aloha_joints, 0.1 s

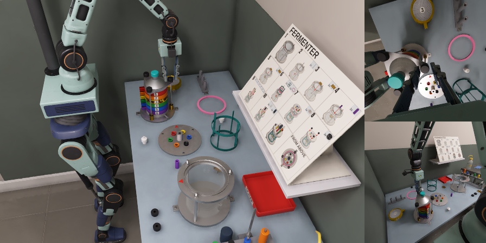R joints -13 21 -5 119 2 41 95, 436 65 206, -1 0 -100, 100 3 -1, 35. Torso joints 430. Base. Camera 235 -1204 1065, 15 73 -67, 98 -20 0
[-0.229, 0.363, -0.081, 2.072, 0.039, 0.714, 1.667, 0.26, 0.430, 0.000, 0.000, 0.000]

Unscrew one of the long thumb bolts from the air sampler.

[-0.306, 0.362, -0.166, 2.079, 0.083, 0.706, 2.143, 0.26, 0.430, 0.000, 0.000, 0.000]
